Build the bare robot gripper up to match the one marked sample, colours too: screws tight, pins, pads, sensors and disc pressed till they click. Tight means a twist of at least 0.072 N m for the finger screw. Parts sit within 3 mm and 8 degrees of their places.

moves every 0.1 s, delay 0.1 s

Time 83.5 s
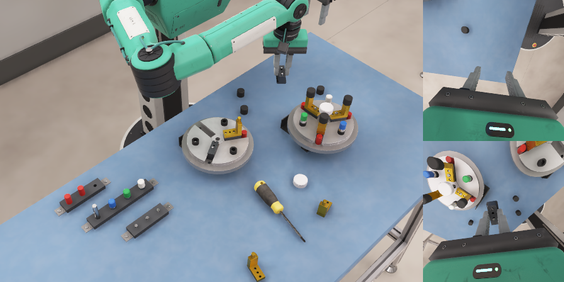C548 R546733516501600500400501498018e470689469 L580735582500600500434500575056e626680663

R436513488501478501500e440512486
R437516488500479501500e438511490
R438518488500479501500e437512495
R439520488500479501500e434515499
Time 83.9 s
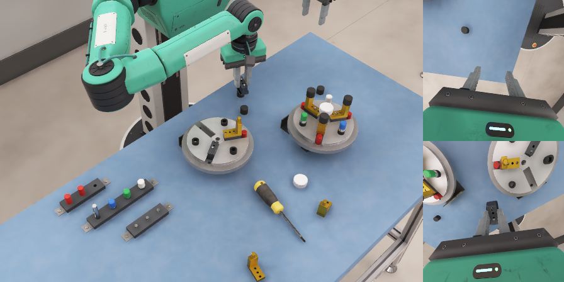C548 R516740510501600500407501462018e436695463 L580735582500600500434500575056e626680663

R440521489500480501500e433515504
R444523490500482501500e436512508
R451524491500484501500
R464523494501488501500
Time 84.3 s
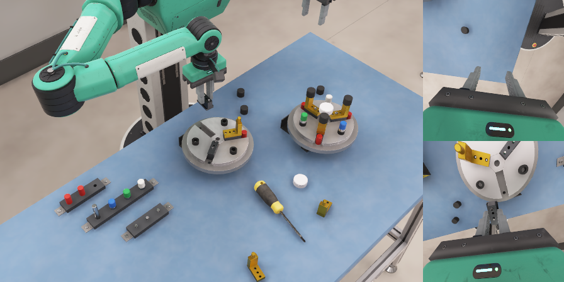C548 R492750505500600500421501439018e408701467 L580735582500600500434500575056e626680663

R476521496500492501500
R488517498500495500500
R496512500500498500500
R499505501
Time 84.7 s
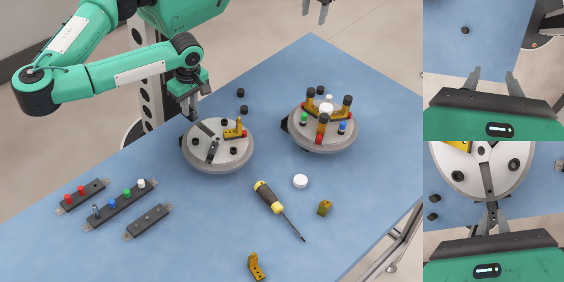C548 R486758504500600501427501432018e400704469 L580735582500600500434500575056e626680663

hold
hold
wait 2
R500499502
R501499502
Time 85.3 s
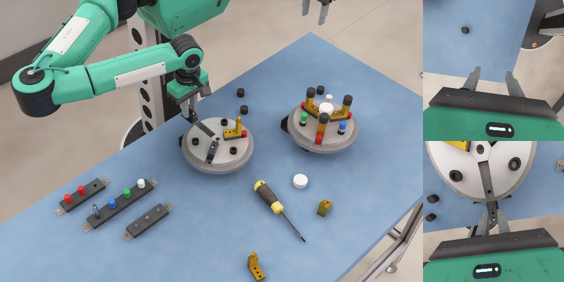C548 R486759504500600501426500432018e400704469 L580735582500600500434500575056e626680663

hold
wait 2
R499500500
R500502500
R501503500
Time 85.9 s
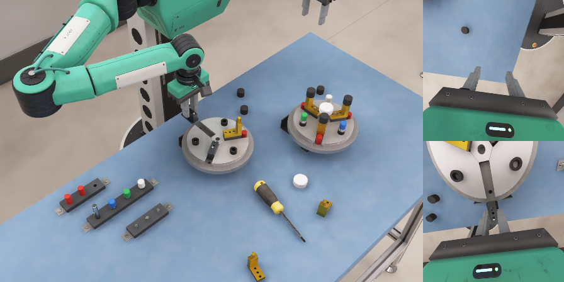C548 R486759504500600501426500432018e400704469 L580735582500600500434500575056e626680663

R501503500
R500504499
R500504499500501500500
R501503499
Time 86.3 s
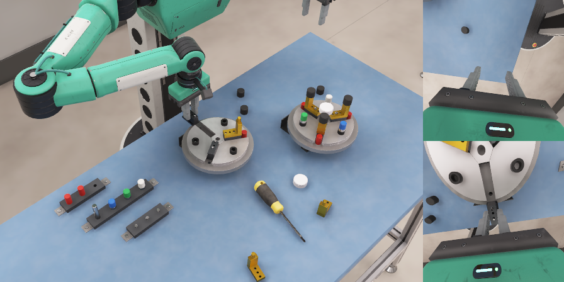C548 R487761504500600501426500432018e400705469 L580735582500600500434500575056e626680663

R502501498
R503501497
R504501496
R504501496
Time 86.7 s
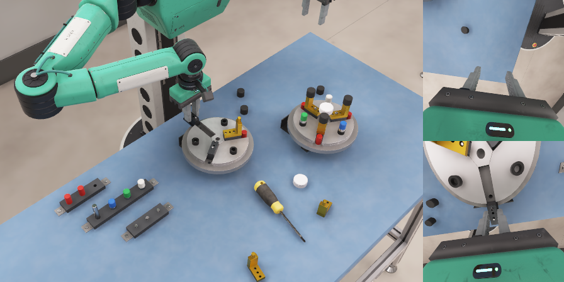C548 R488762503500600501426500433018e401706469 L580735582500600500434500575056e626680663

R503501496
R503501496
R503501496
R503501497
